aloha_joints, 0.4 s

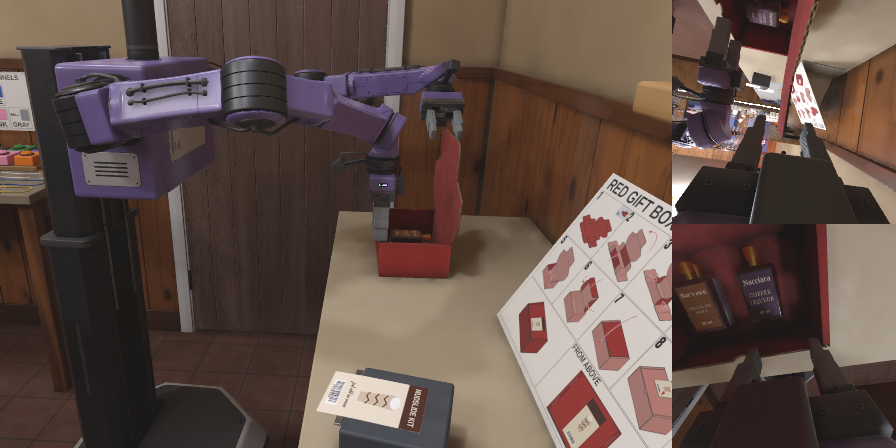R joints 102 15 67 80 -49 -87 82, 537 -31 864, 0 0 -100, 7 -100 0, 62. L joints 88 31 102 49 -13 -89 133, 671 119 1043, 6 -88 -47, 100 7 0, 46. Torso joints 696. Base. Camera 548 -1060 1245, -9 94 -34, 99 10 2
[1.532, 0.544, 1.772, 0.853, -0.233, -1.558, 2.315, 0.49, 1.785, 0.268, 1.171, 1.400, -0.857, -1.517, 1.426, 0.66, 0.696, 0.000, 0.000, 0.000]

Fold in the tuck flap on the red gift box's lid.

[1.533, 0.537, 1.772, 0.840, -0.231, -1.565, 2.314, 0.06, 1.773, 0.265, 1.170, 1.394, -0.862, -1.512, 1.414, 0.66, 0.695, 0.000, 0.000, 0.000]
